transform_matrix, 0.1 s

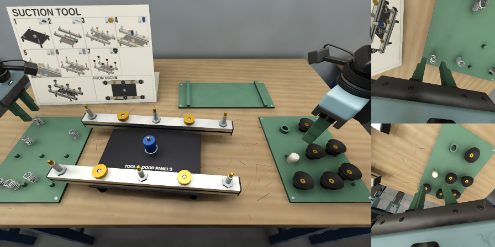R 426 -279 987, 0 1 -100, 61 -80 0, 37. L 558 464 911, 0 0 -100, -100 -7 0, 33. Base. Head 0 50. Camera 199 0 1283, 65 0 -76, 0 -100 0
right matrix: 0.796 0.605 0.002 0.426 0.605 -0.796 0.005 -0.279 0.005 -0.003 -1.000 0.987; gripper: 0.037
left matrix: 0.071 -0.997 0.004 0.558 -0.997 -0.071 0.001 0.464 0.000 -0.004 -1.000 0.911; gripper: 0.033
base: 0.000 0.000 0.000
head: -0.001 0.869

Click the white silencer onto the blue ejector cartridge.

right matrix: 0.688 0.726 0.000 0.425 0.726 -0.688 -0.004 -0.287 -0.003 0.003 -1.000 0.951
left matrix: 0.072 -0.997 0.003 0.558 -0.997 -0.072 0.001 0.464 -0.001 -0.003 -1.000 0.910
